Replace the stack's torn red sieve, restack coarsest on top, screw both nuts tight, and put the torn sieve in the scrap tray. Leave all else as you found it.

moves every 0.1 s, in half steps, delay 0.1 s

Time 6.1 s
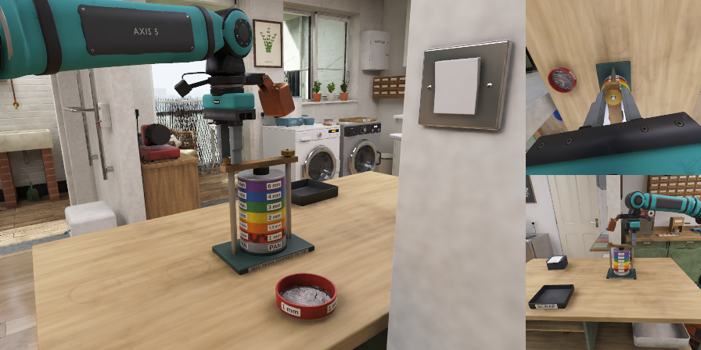C514 R483533414500600500422500563028

R498496498500362502500
R498496498500360502500
R498496498500360502500
R498496498500362502500
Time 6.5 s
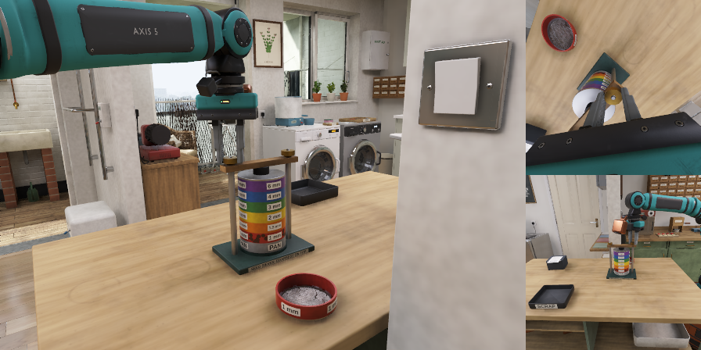C514 R483533414500600500401500488028

R498496498500362502500
R498498498500362502500
R498498498500360500500
R498498498500362500500
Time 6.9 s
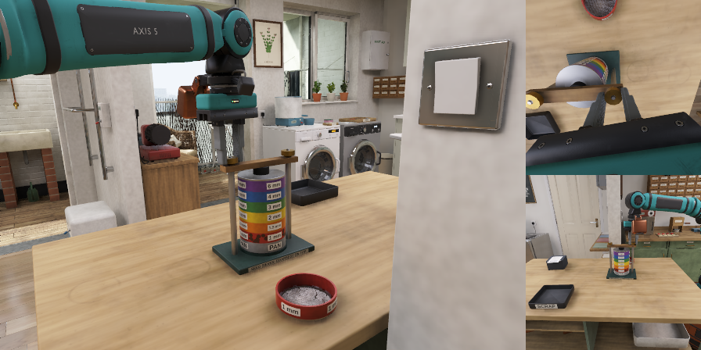C514 R483533414500600500439500421028

R498498498500362500500
R498498498500362500500
R498496498500360500500
R498496498500360500500
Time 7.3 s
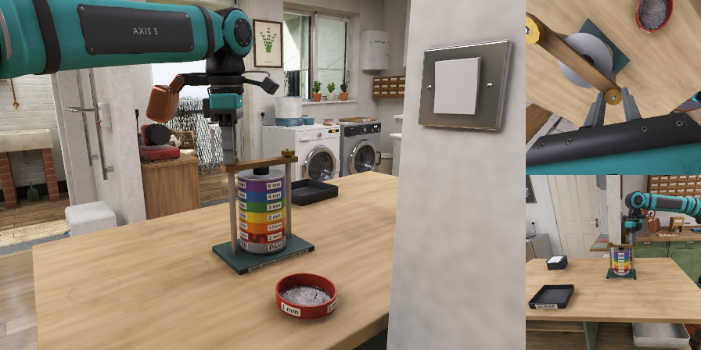C514 R483533414500600500515500401028

R498498498500388500500
R498498498500432500500
hold
hold
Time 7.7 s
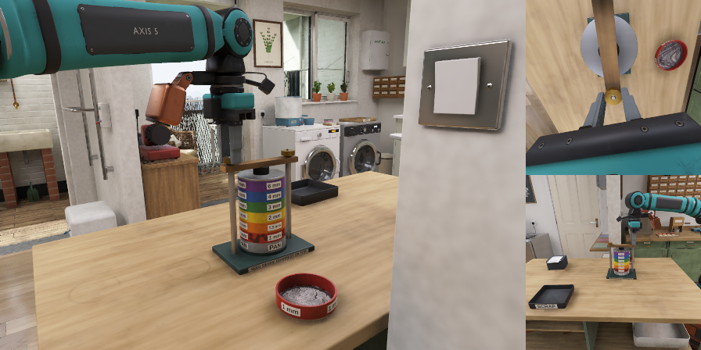C514 R483533414500600500567500426028

hold
hold
R498498498500546500510
R498498498500592500508
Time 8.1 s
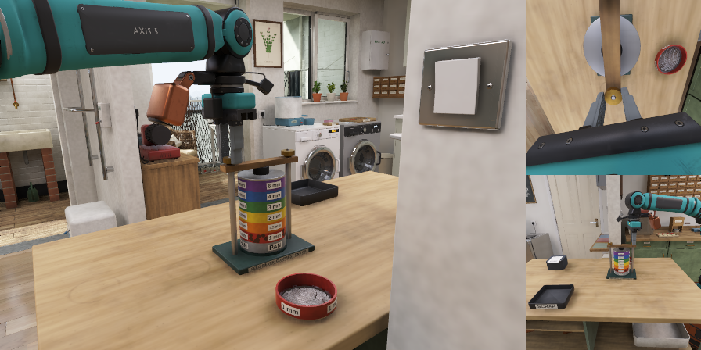C514 R483533414500600500568500426032

R498496498500628500500
R500496498500638500500
R500496498500642500500
R500498498500642500500
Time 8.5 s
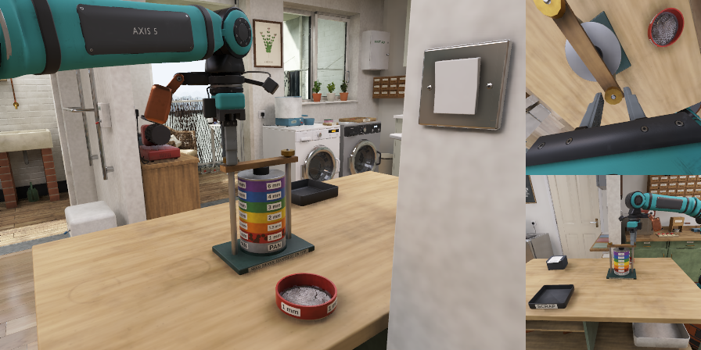C514 R483533414500600500505500400036

R500498498500642500500
R500498498500642500500
R500498498502642500500
R498498498502642500500
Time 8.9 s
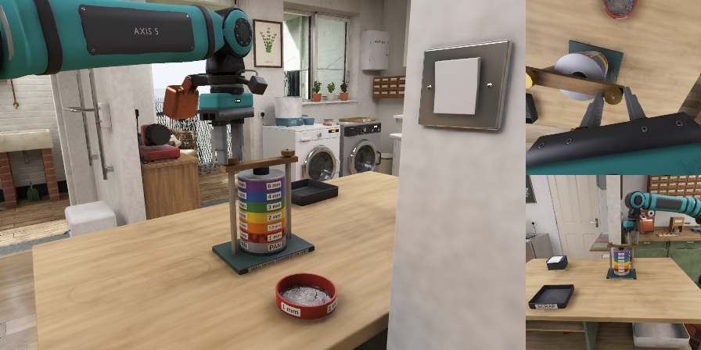C514 R483533414500600499430499428036

R498498498502642500500
R498498498500642500500
R500498498500642500500
R500496498500642498500
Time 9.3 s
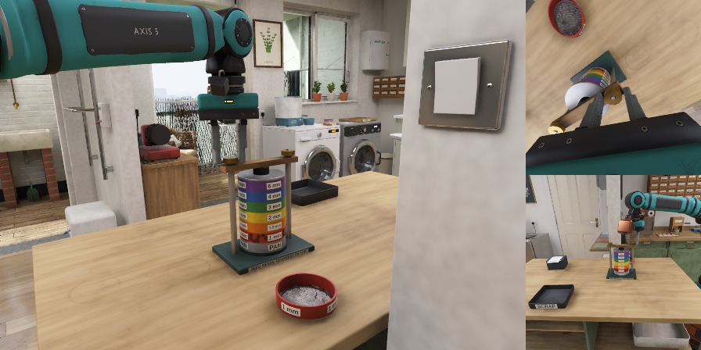C514 R483533414499600500400499502036

R498496498500644498500
R498496498500644498500
R498498498500642500500
R500498498500642500500
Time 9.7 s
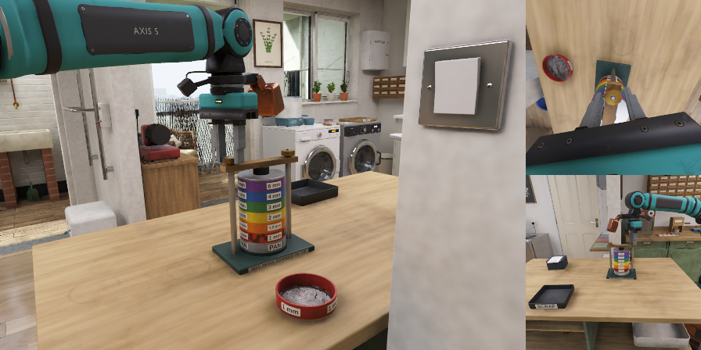C514 R483533414500600500434500575036

R500498498500642500500
R498498498500642500500
R498498498500642500500
R498496498498642500500
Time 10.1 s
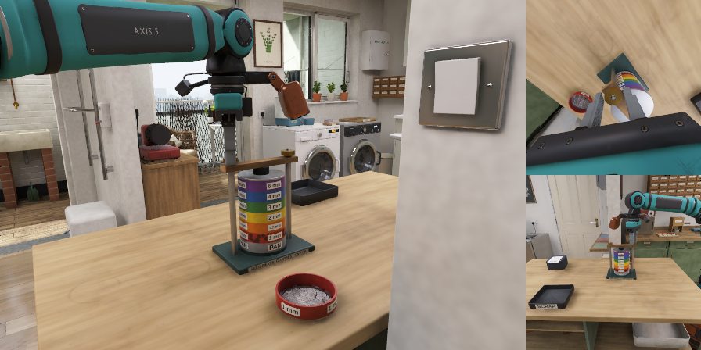C514 R483533414500600500510500600036

R500496498498642500500
R500496498498642500500
R500498498500642500500
R498498498500642500500
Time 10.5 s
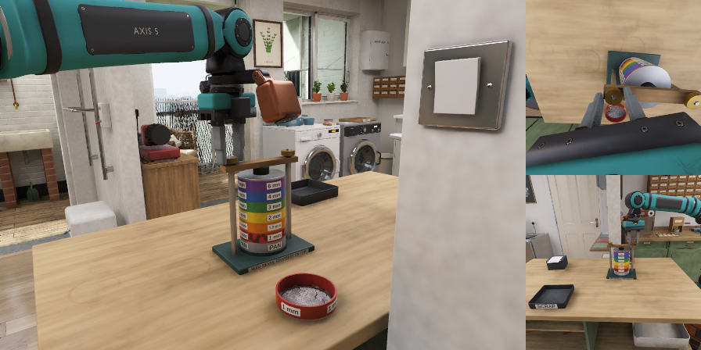C514 R483533414500600500579500561036

R498498498500642500500
R498498498498610500500
R500498498498564500480
R500498498500494500500
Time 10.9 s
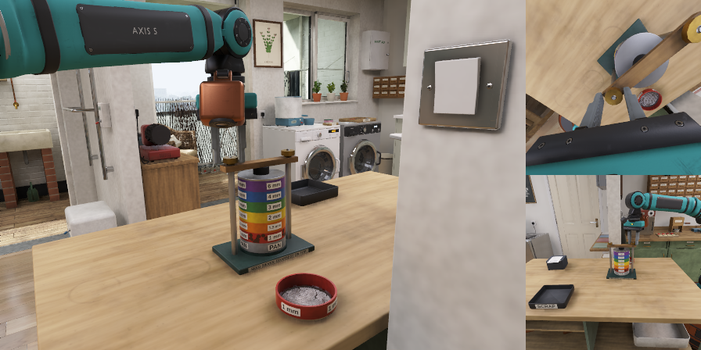C514 R483533414500600500600500492034

R498496498500430500500
R498496498500384500500
R498496498500364500500
R498496498500358500500
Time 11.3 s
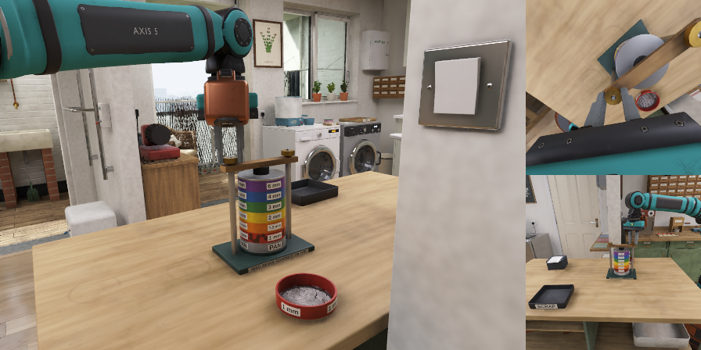C514 R483533414500600500596500528027

R498496498500358500500
R498496498500358500500
R498496498500358500500
R498496498500358500500
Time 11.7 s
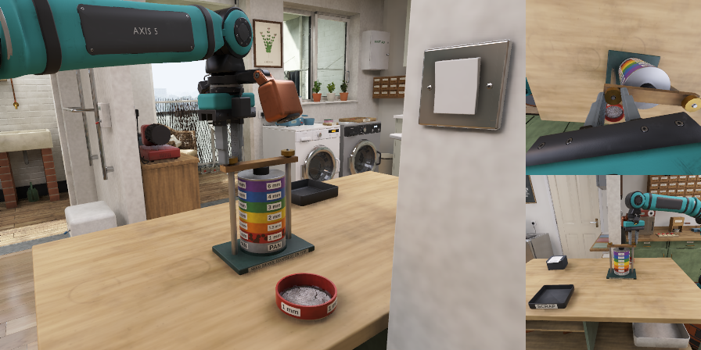C514 R483533414500600500545500589027

R498496498500358500500
R498496498500358500500
R498496498500356500500
R498496498500356500500
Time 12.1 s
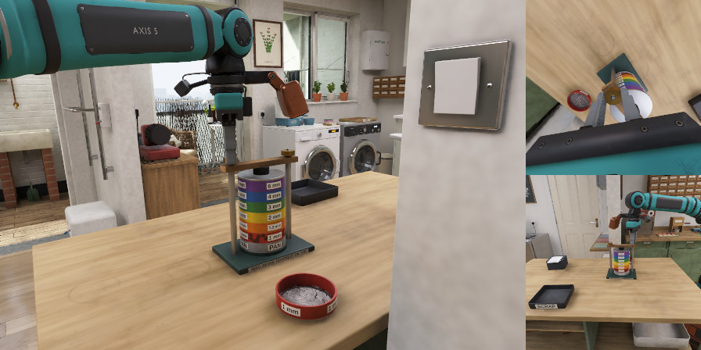C514 R483533414500600500465500594027

R498496498500358500500
R498496498500358500500
R498496498500358500500
R498496498500358500500
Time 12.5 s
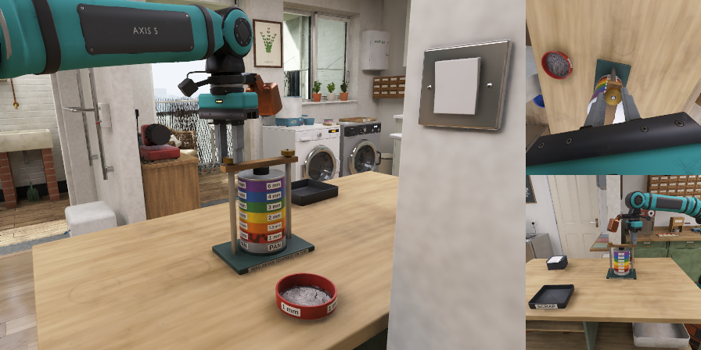C514 R483533414500600500408500538027

R498496498500358500500
R498496498500358500500
R498496498500356500500
R498496498500356500500
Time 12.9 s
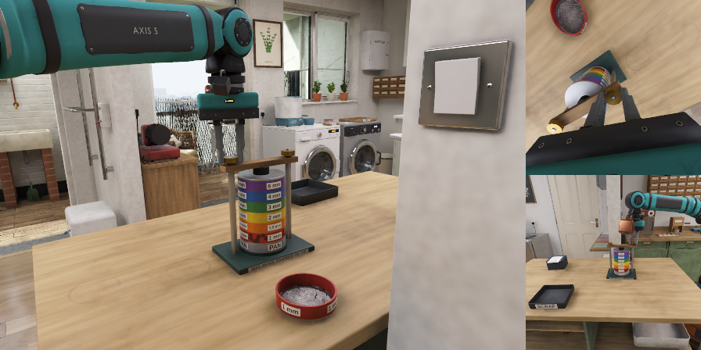C514 R483533414500600500409500459027

R498496498500358500500
R498496498500358500500
R498496498500358500500
R498496498500358500500
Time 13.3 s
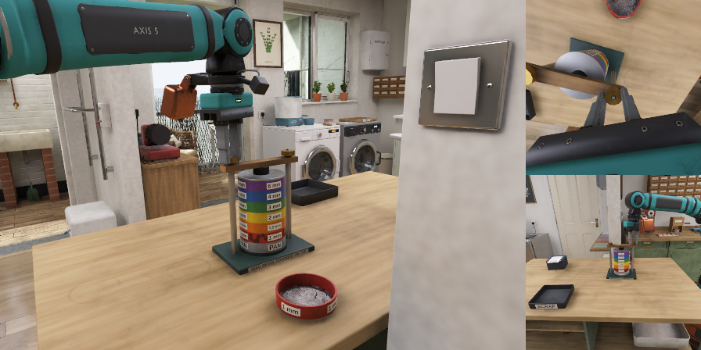C514 R483533414500600500469500405027

R498496498500358500500
R498496498500358500500
R498496498500378500500
R498496498500420500500
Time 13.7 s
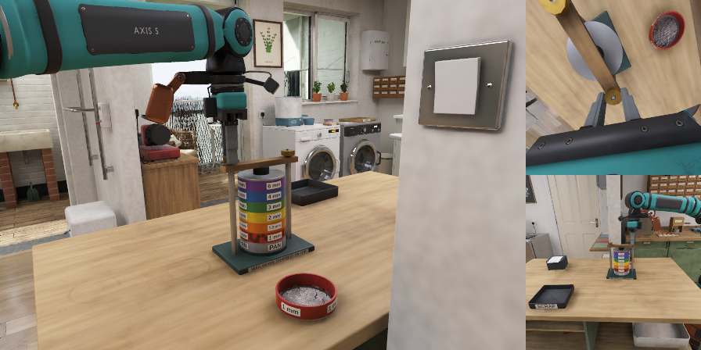C514 R483533414500600500548500412027

hold
hold
hold
hold
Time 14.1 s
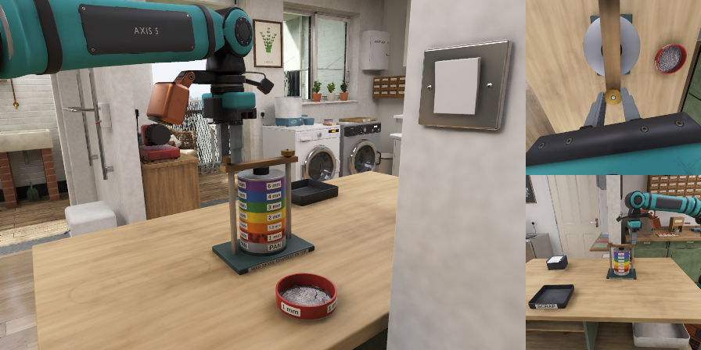C514 R483533414500600500568500427027

R498498498500546500510
R498498498500592500509
R498498498500628500500
R500498498500638500500
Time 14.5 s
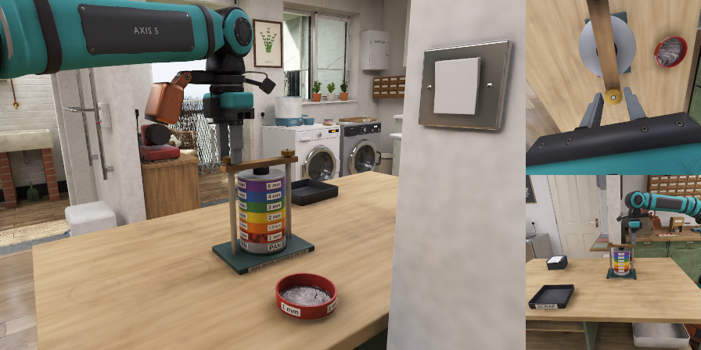C514 R483532414500600500543500410036

R500498498500642500500
R500496498500642500500
R500498498500642500500
R500498498500642500500
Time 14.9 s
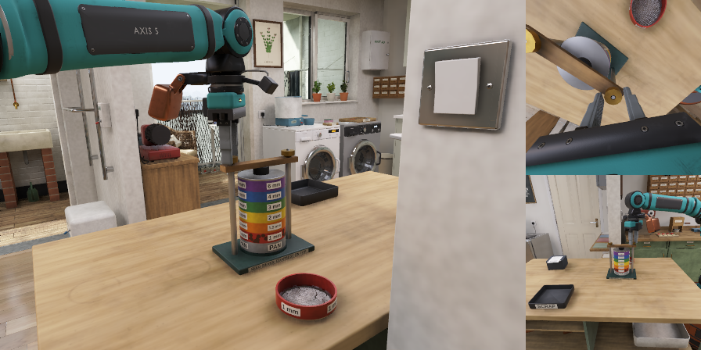C514 R483532414500600500464499407036

R498498498500642500500
R498498498500642498500
R498496498500642498500
R500498498500642498500
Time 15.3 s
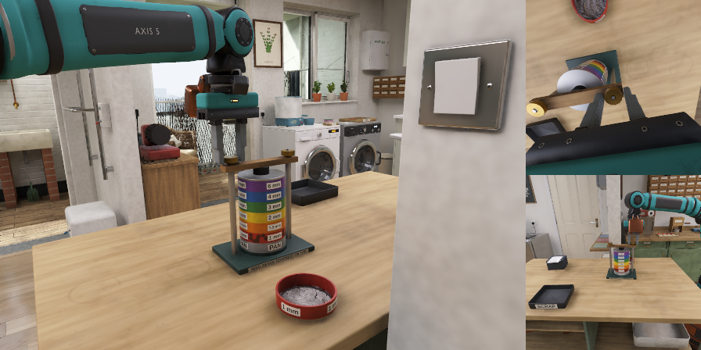C514 R483533414499600499407499462036

R500496498502642498500
R500498498502642498500
R498496498502642500500
R498498498500644500500
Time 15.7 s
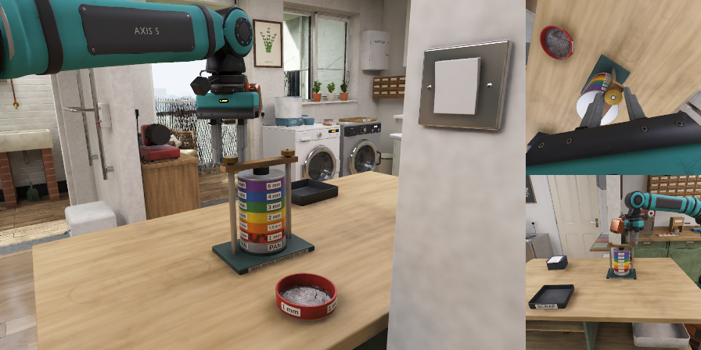C514 R483532414500600500409500542036

R498498498500644500500
R498498498500642500500
R498496498500642498500
R500496498500642500500
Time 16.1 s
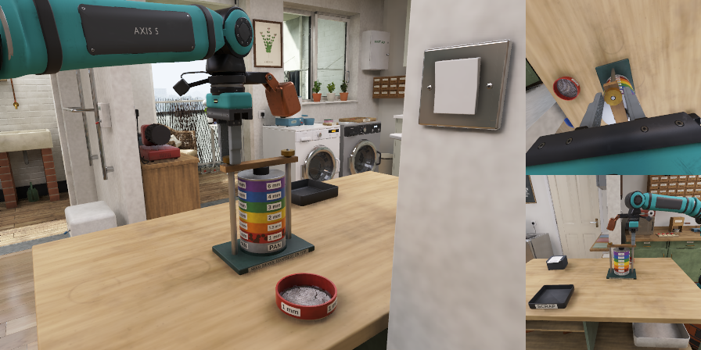C514 R483533414499600500469499595036

R500496498498642500500
R500498498498642500500
R498498498498642500500
R498498498500642500500
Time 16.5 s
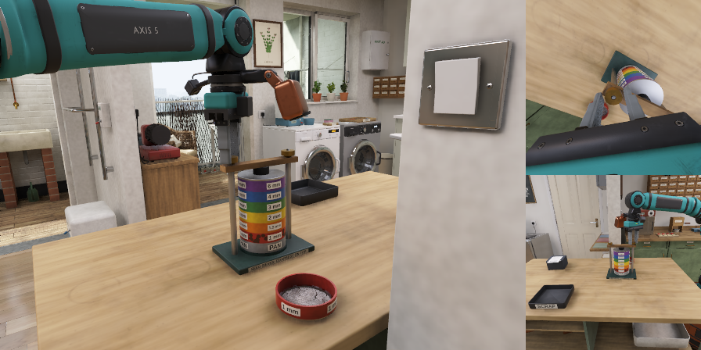C514 R483532414500600500548500587036

R498498498500640500500
R500498498500606500500
R500498498498558500480
R500496498500486500500
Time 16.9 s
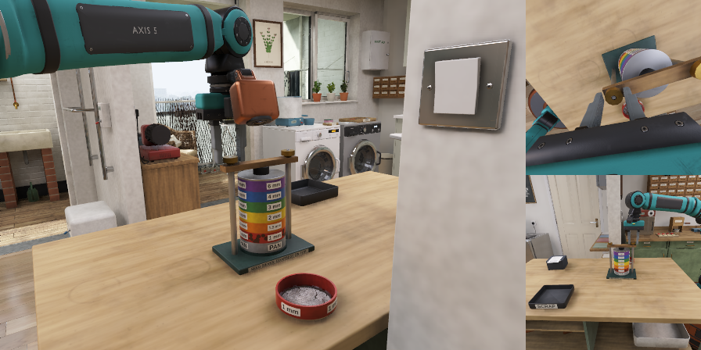C514 R483533414500600500594500533036

R500496498500424500500
R498496498500382500500
R498496498500362500500
R498496498500358500500
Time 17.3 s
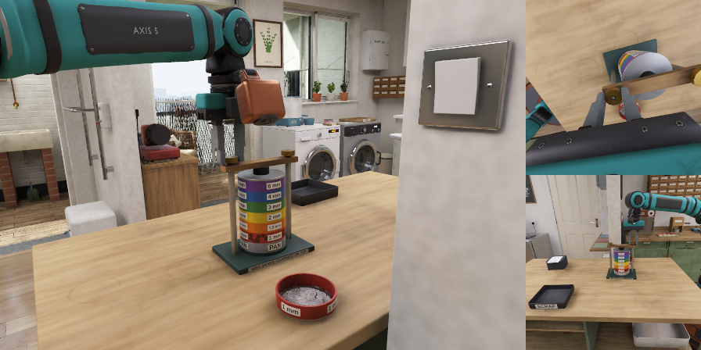C514 R483533414500600500574500567029

R498496498500356500500
R498496498500358500500
R498496498500358500500
R498496498500358500500
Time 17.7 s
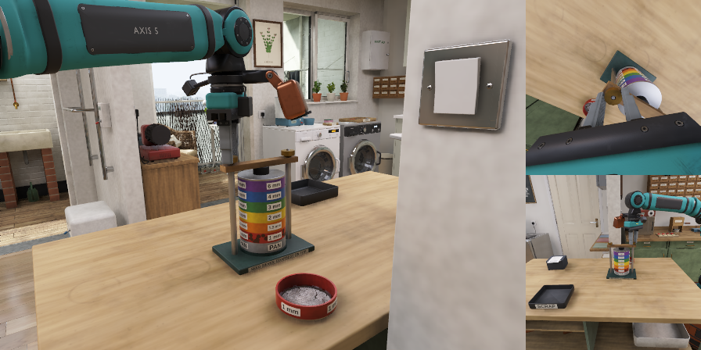C514 R483533414500600500501500600029

R498496498500358500500
R498496498500358500500
R498496498500358500500
R498496498500358500500
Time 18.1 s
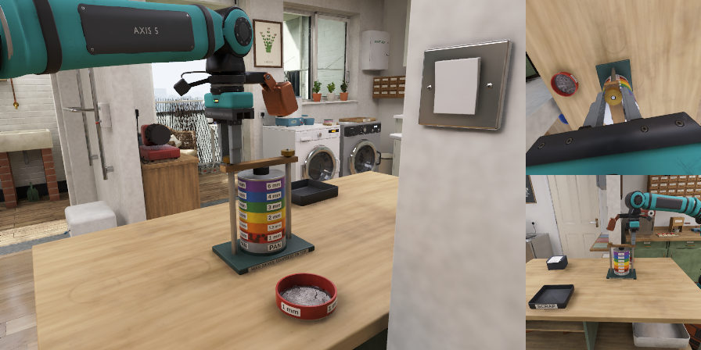C514 R483532414500600500428500569029

R498496498500358500500
R498496498500356500500
R498496498500356500500
R498496498500358500500
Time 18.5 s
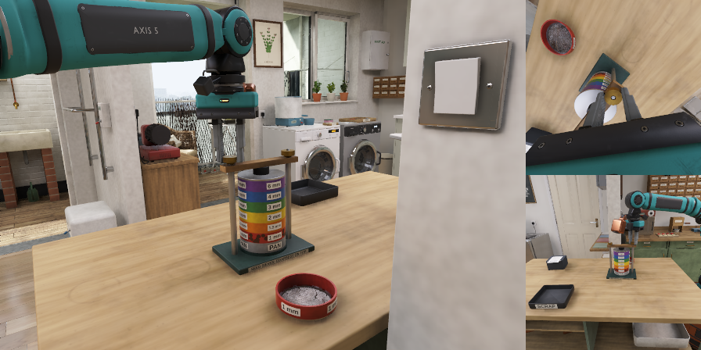C514 R483532414500600500400500494029

R498496498500358500500
R498496498500358500500
R498496498500358500500
R498496498500358500500
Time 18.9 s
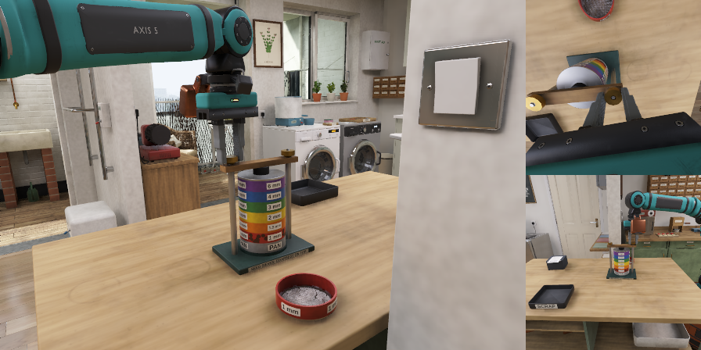C514 R483532414500600500436500423029

R498496498500358500500
R498496498500358500500
R498496498500358500500
R498496498500358500500
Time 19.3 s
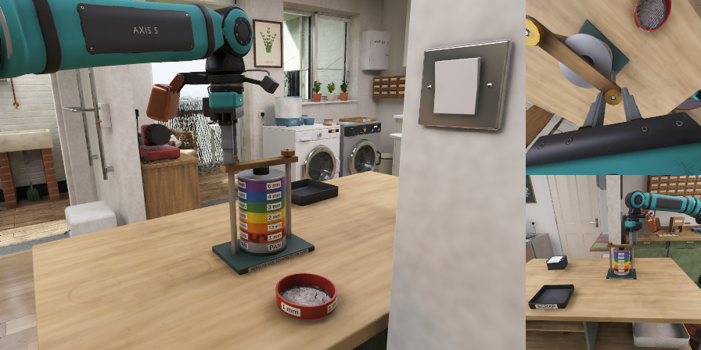C514 R483532414500600500513500401029

R498496498500386500500
R498496498500430500500
R498496498500470500500
hold
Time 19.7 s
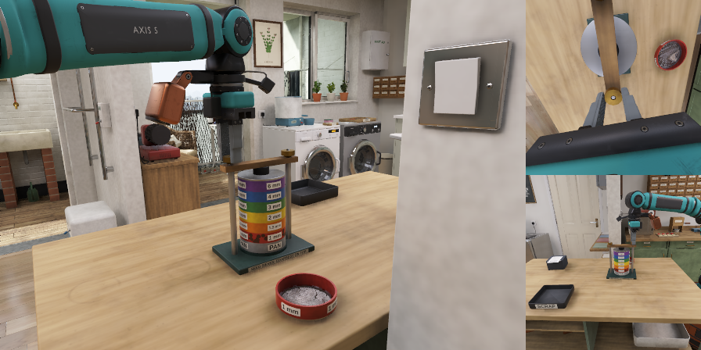C514 R483532414500600500566500425029

hold
hold
R498496498500544500510
R498496498500590500507
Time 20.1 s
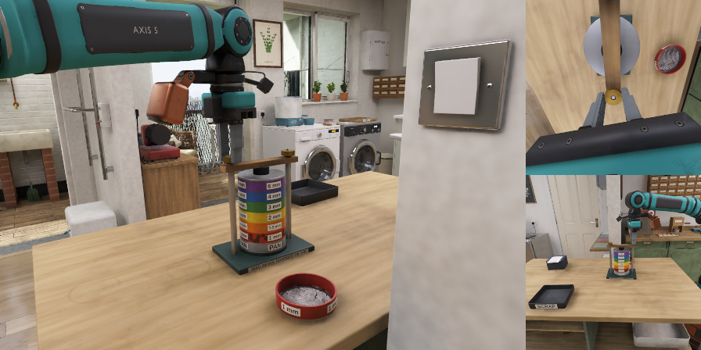C514 R483532414500600500567500426030

R498498498500628500500
R500500498500640500500
R500498498500642500500
R500498498500642500500
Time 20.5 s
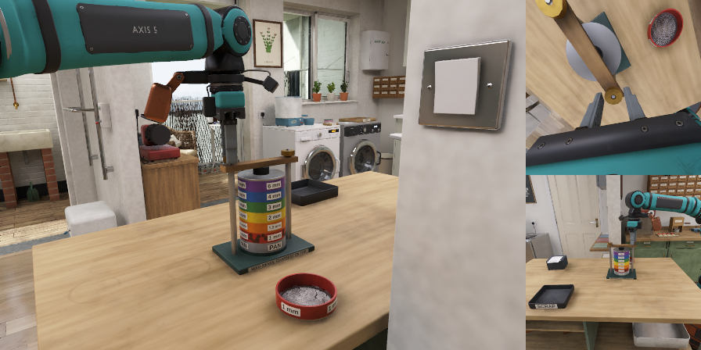C514 R483532414500600500505500400036

R500498498502642500500
R500498498502642500500
R498498498502642500500
R498496498500642500500
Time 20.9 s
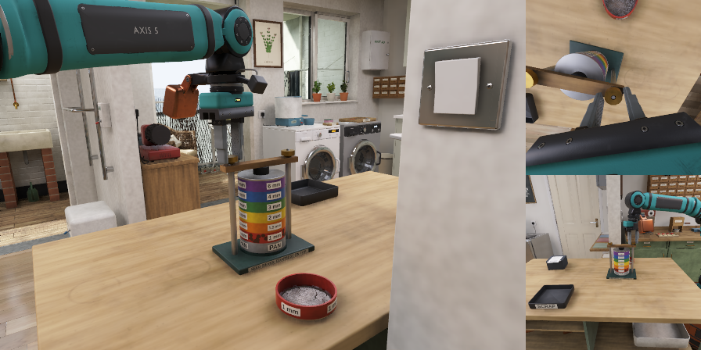C514 R483532414500600500430500428036

R498498498500642500500
R500498498500642500500
R500498498500642500500
R500496498500644500500
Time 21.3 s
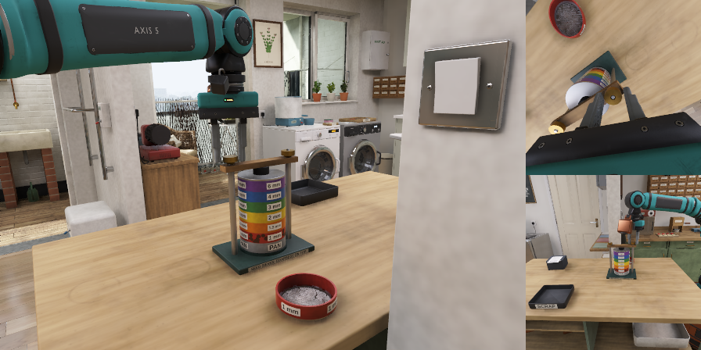C514 R483532414499600500400499502036

R498496498500644498500
R498498498500642498500
R498498498500642498500
R498498498500642498500
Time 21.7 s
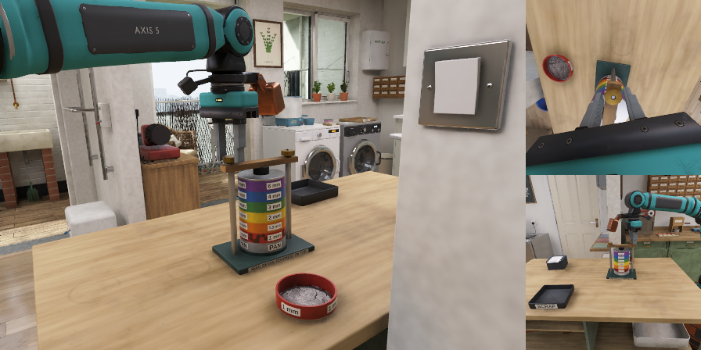C514 R483532414500600500434500575036

R500498498500642500500
R498496498500642500500
R500496498500642500500
R498496498500642500500
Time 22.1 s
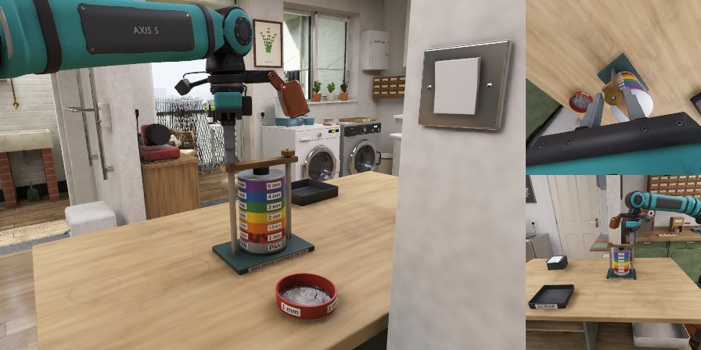C514 R483532414500600500510500600036

R500498498498642500500
R500498498498642500500
R500498498498640500500
R498498498500606500500
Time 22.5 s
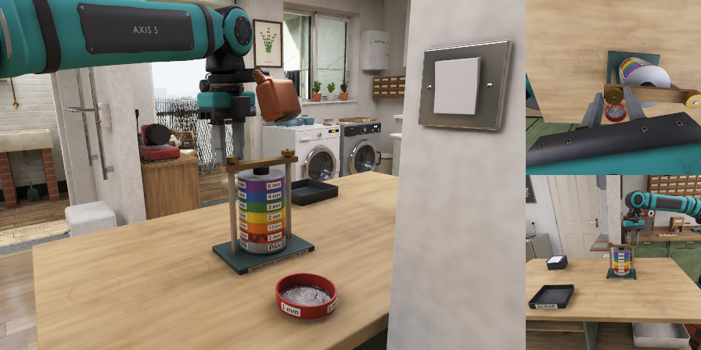C514 R483532414500600500579500561036

R498498498500558500480
R498498498500486500500
R500496498500424500500
R500496498500382500500
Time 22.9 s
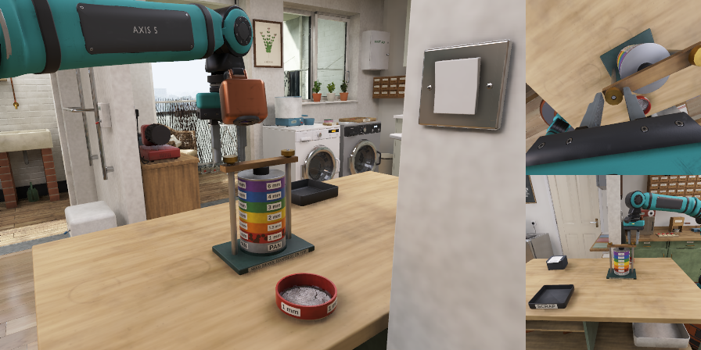C514 R483532414500600500593500538036

R500496498500364500500
R498496498500360500500
R498496498500358500500
R498496498502358500500
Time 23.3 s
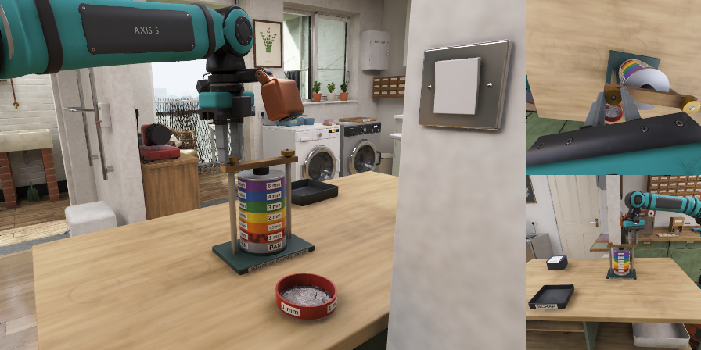C514 R483532414500600500541500591027

R498496498502356500500
R498496498502358500500
R498498498502358500500
R498498498500358500500
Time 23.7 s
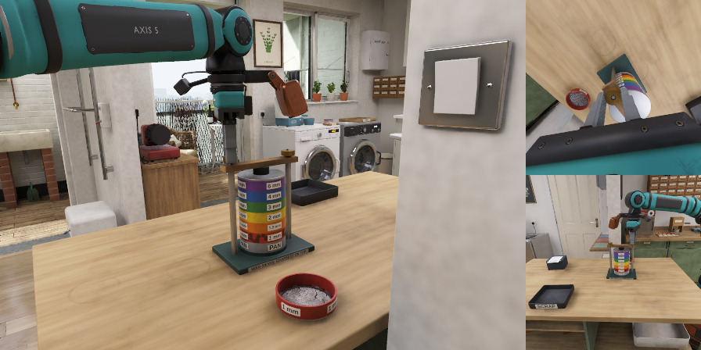C514 R483532414500600500461500592027

R498498498500358500500
R498498498500358502500
R498498498500358502500
R498498498500356502500
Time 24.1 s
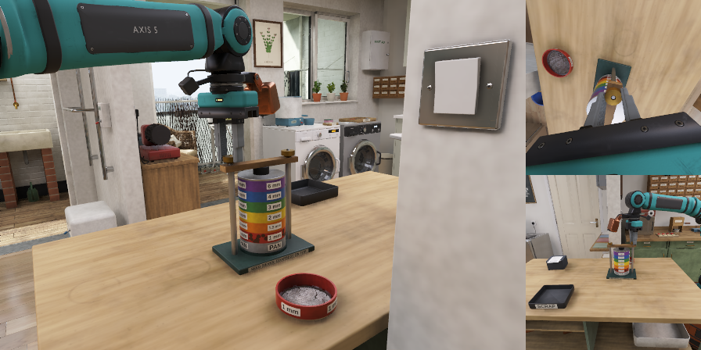C514 R483532414500600500406500535027

R498498498500356502500
R498498498500358502500
R498498498500358502500
R498496498500358502500
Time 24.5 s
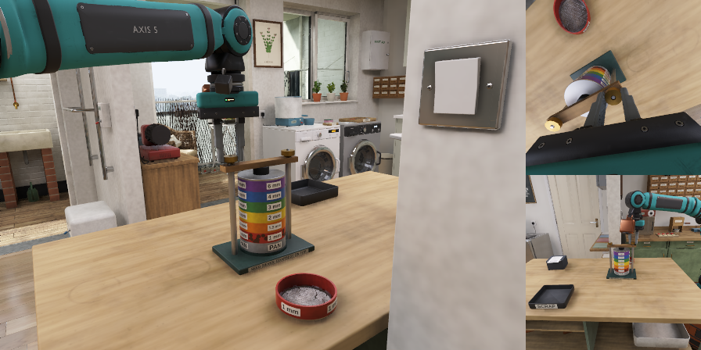C514 R483532414500600500411500455027

R498496498500358502500
R498496498500358500500
R498496498500358500500
R498496498500358500500
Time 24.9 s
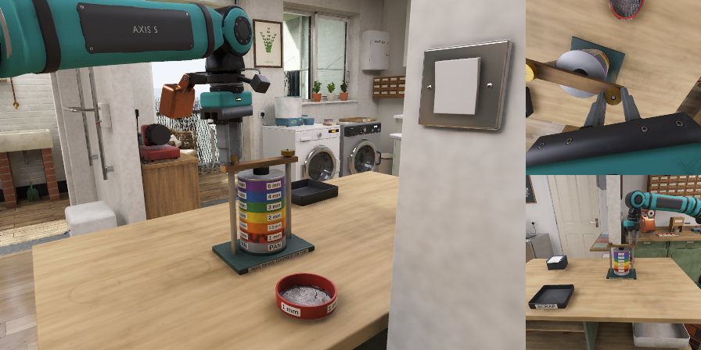C514 R483532414500600500472500404027

R498496498498356500500
R498496498498358500500
R498496498500386500500
R498498498500430500500
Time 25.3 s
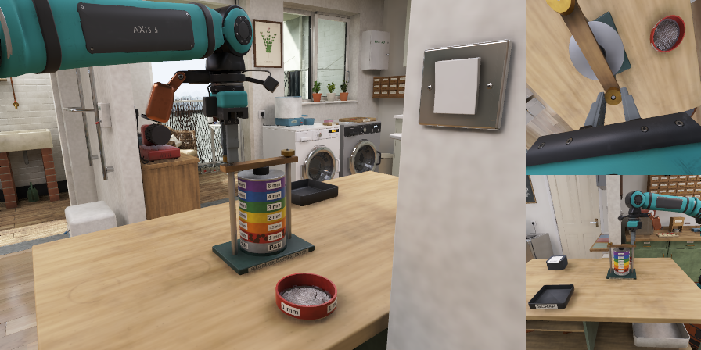C514 R483532414500600500551500414027

hold
hold
hold
hold
